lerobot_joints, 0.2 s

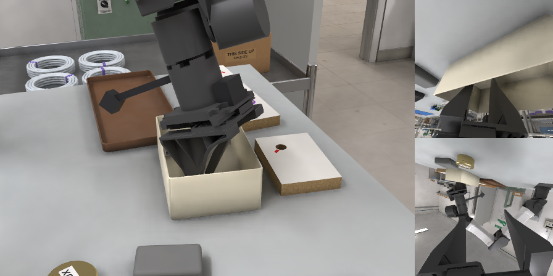R joints 64 -70 166 9 93 -22, 193 -91 125, 48 84 -26, -85 37 -37, 75. L joints 23 28 91 41 83 -18, 453 126 28, 27 -24 -93, 67 74 0, 30. Camera 387 -382 363, 13 86 -49, 99 -16 -1
{"right_j1.pos": 63.7, "right_j2.pos": -69.7, "right_j3.pos": 166.2, "right_j4.pos": 8.7, "right_j5.pos": 93.2, "right_j6.pos": -21.9, "right_grip.pos": 100, "left_j1.pos": 23.0, "left_j2.pos": 27.8, "left_j3.pos": 91.3, "left_j4.pos": 41.0, "left_j5.pos": 83.3, "left_j6.pos": -17.7, "left_grip.pos": 40}

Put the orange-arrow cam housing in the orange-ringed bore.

{"right_j1.pos": 63.7, "right_j2.pos": -69.7, "right_j3.pos": 166.2, "right_j4.pos": 8.7, "right_j5.pos": 93.2, "right_j6.pos": -21.9, "right_grip.pos": 100, "left_j1.pos": 22.4, "left_j2.pos": 29.1, "left_j3.pos": 89.5, "left_j4.pos": 43.2, "left_j5.pos": 79.3, "left_j6.pos": -29.9, "left_grip.pos": 40}
